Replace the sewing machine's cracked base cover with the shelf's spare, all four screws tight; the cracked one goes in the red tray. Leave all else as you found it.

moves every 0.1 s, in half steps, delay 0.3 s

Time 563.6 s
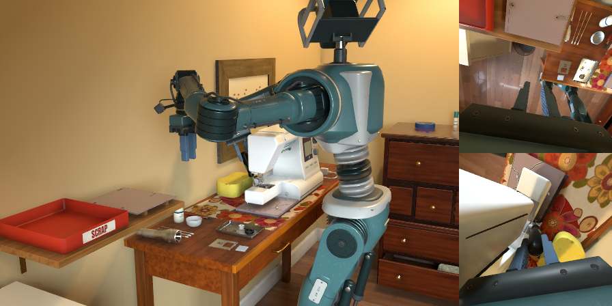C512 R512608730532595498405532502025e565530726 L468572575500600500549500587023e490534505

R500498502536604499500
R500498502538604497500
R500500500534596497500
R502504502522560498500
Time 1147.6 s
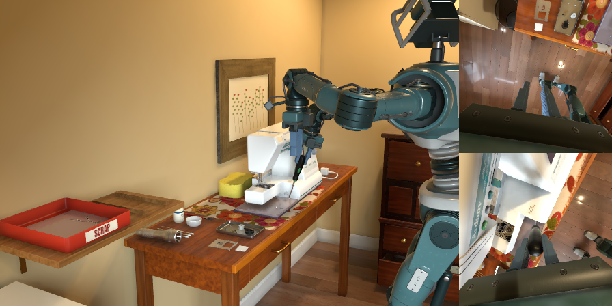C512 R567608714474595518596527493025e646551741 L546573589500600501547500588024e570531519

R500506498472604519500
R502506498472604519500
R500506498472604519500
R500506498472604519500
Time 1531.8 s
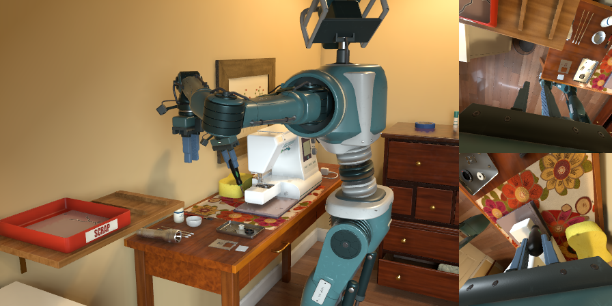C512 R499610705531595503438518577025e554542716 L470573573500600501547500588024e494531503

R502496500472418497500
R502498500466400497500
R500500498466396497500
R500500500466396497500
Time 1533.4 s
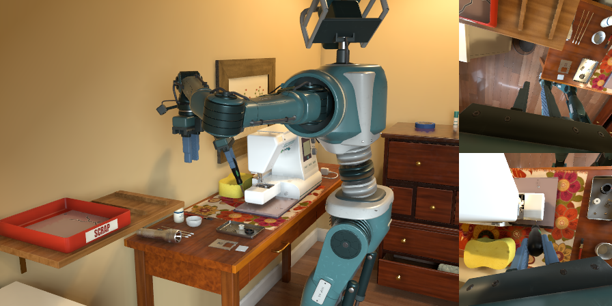C512 R500609706531595502499503400025e555543717 L470573573500600501547500588024e494531503

R498500500464396497500
R498500500466396497500
R498500500466396497500
R498500500464396497500
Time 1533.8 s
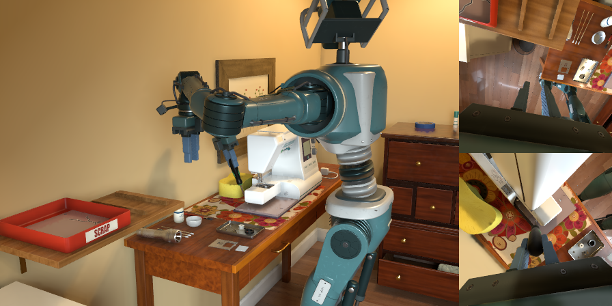C512 R500609706531595502569479431025e555543717 L470573573500600501547500588024e494531503

R498500500464396497500
R498500500466396497500
R500500500466396497500
R500500498466396497500
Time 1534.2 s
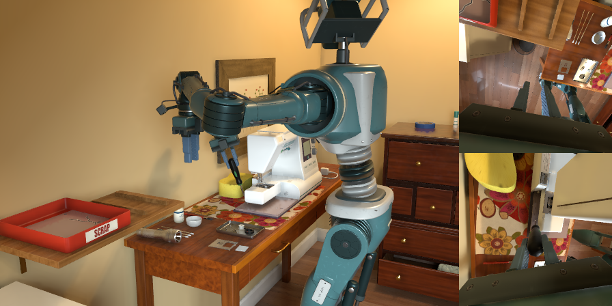C512 R499609706531595502595469507025e555543717 L470573573500600501547500588024e494531503

R498500498464396497500
R498500498464396497500
R500500498468404497500
R502504498480440498500
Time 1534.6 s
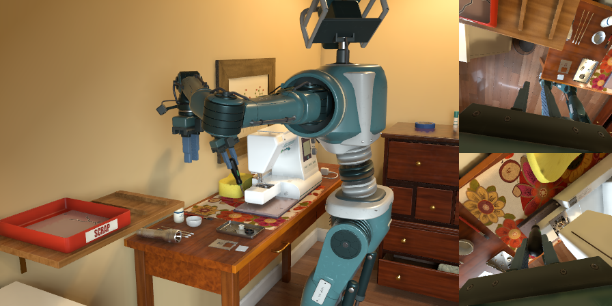C512 R499609706531595503559479578025e554543716 L470573573500600501547500588024e494531503

R502506500494478499500
R502506500
R502504500500500500500
hold
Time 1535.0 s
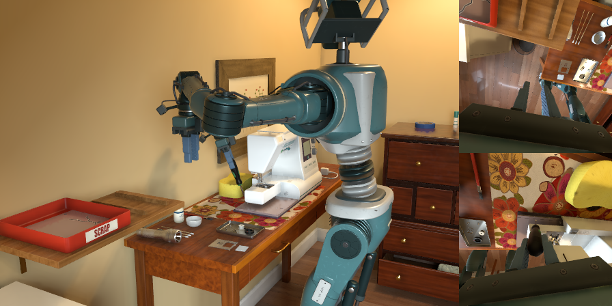C512 R499610706532595502507495600025e554544716 L470573573500600501547500588024e494531503

hold
R500504502514544501500
R500506504528588503500e500496502
R502504502536604503500
R502504502536606503500
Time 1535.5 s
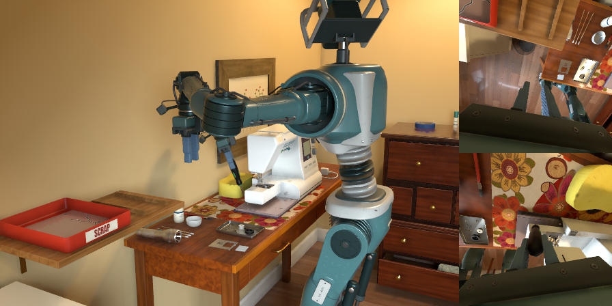C512 R499610706532595503510494599025e554544716 L470573573500600501547500588024e494531503

R502504502536606503500
R504504502536606503500
R504504502536606503500
R504504502536606503500
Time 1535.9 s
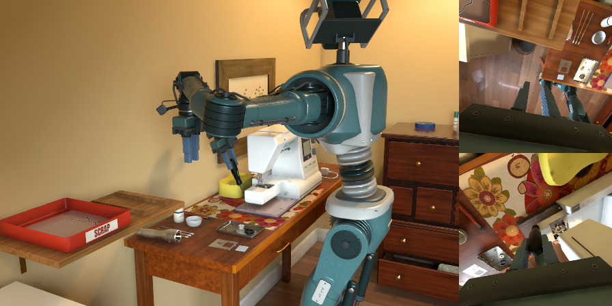C512 R499610706532595503569475568025e554543716 L470573573500600501547500588024e494531503

R504504502536606503500
R504504502536606503500
R504504502536606503500
R504504500536604503500
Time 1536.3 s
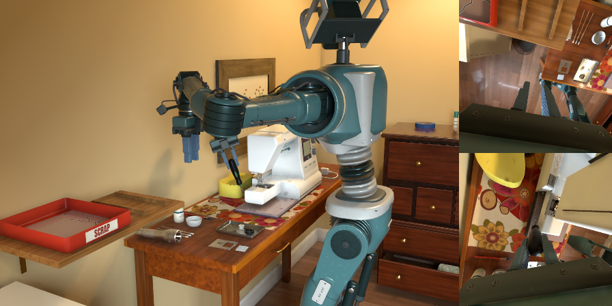C512 R499610706532595502593469482025e554543716 L470573573500600501547500588024e494531503

R504504500536604503500
R502504500536606503500
R502506500536606503500
R502506500536606503500
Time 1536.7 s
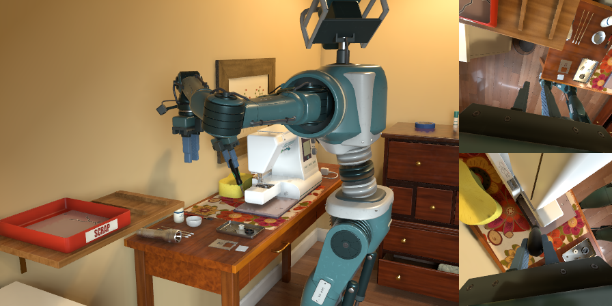C512 R500610706532595503559482421025e555543717 L470573573500600501547500588024e494531503

R502506500536606503500
R502506500536604503500
R502506500536604503500e500494500
R502506500536606503500
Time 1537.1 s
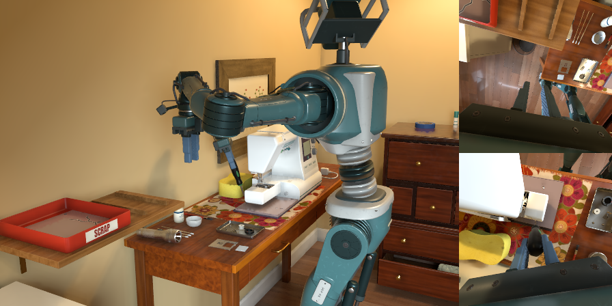C512 R500610706532595503475511404025e555543717 L470573573500600501547500588024e494531503

R502506500536606503500
R500506500536604503500
R500506502534604503500
R500506502534606503500
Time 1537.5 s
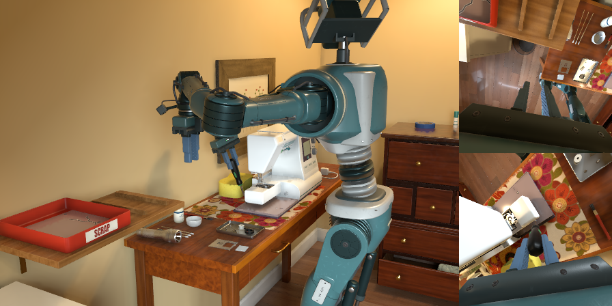C512 R500610705531595503416529455025e554542717 L470573573500600501547500588024e494531503

R500506502536606503500
R500506502536606503500
R502506502536606503500
R502506504532598503500
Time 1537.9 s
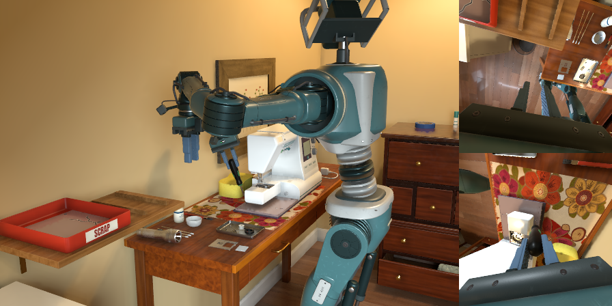C512 R499610705532595502411529535025e554542716 L470573573500600501547500588024e494531503

R502502502520560502500
R502498502506516499500
R502498500488462497500
R502498500472418497500
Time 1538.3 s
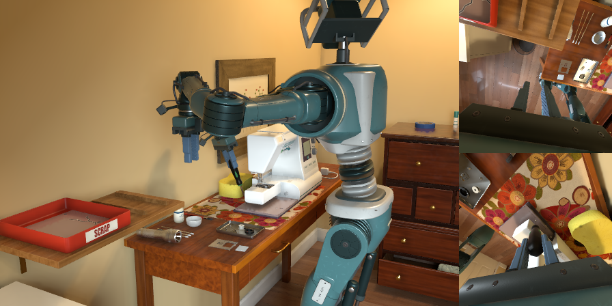C512 R499610706531595502458512590025e554542716 L470573573500600501547500588024e494531503

R502498500466400497500
R502498500466396497500
R502498500465396495500
R500498500465396495500
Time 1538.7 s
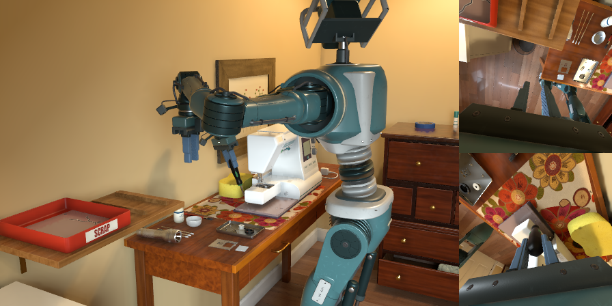C512 R499610705531595502428522566025e555542717 L470573573500600501547500588024e494531503

R500500500466396497500
R500500500464396497500
R502498500464396497500
R502498500464396499500
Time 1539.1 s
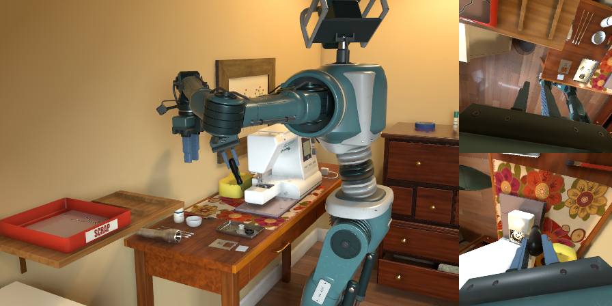C512 R500609705532595503406532490025e554543717 L470573573500600501547500588024e494531503

R500500502464396499500
R500500502466396497500
R500500500466396497500
R500498502464396497500
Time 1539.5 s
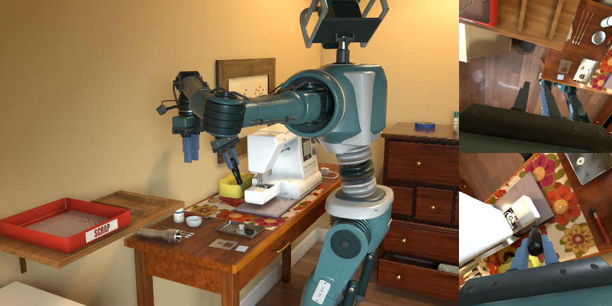C512 R500609705531595502436523426025e555543717 L470573573500600501547500588024e494531503

R500500502464396497500
R500500502466396497500
R498500500466396497500
R498500500464396497500
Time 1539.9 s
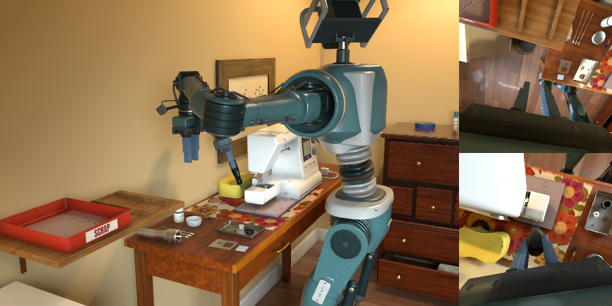C512 R500609706531595502519496402025e555543717 L470573573500600501547500588024e494531503

R498500500464396497500
R498500502466396497500
R498500500466396497500
R498500500464396497500
